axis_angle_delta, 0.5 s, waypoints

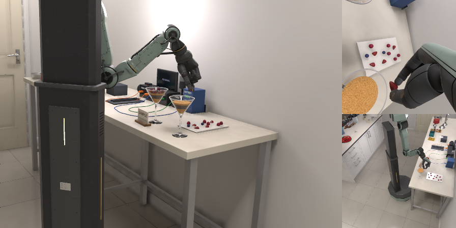R 201 -438 224, -31 -36 -88, 94 -25 -23, 4, tips 19 40 149, 21 73 151, 8 53 87, -13 48 78. Base. Camera -1435 -651 478, 96 18 -23, 19 -98 5

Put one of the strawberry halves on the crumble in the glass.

position: -5.0 0.9 0.1; rotation: -0.07 0.05 -1.00 18.4; gripper: 0.2; thumb: 0.0 0.1 0.0; index: 0.0 -0.2 0.0; middle: 0.0 0.0 0.0; ring: 0.0 0.0 0.0
base: 0.0 0.0 0.0
